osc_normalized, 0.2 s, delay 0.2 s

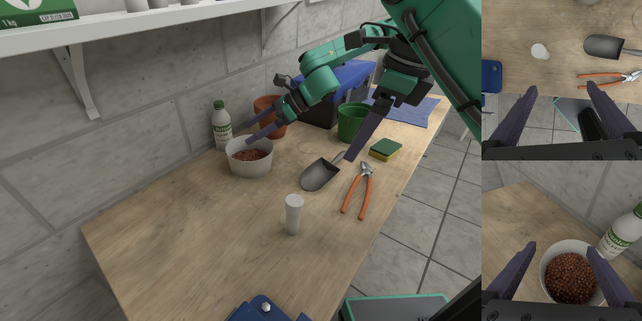R 587 -352 163, 83 -7 -56, -5 -100 5, 80. L 395 -122 259, 20 -14 -97, -57 -82 0, 78. Camera 594 224 500, 4 -79 -61, -100 1 -8

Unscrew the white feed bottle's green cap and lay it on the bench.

[0.071, -0.179, 0.011, -0.007, -0.033, -0.209, -0.99, -0.003, 0.001, -0.002, 0.000, 0.000, 0.000, -0.94]
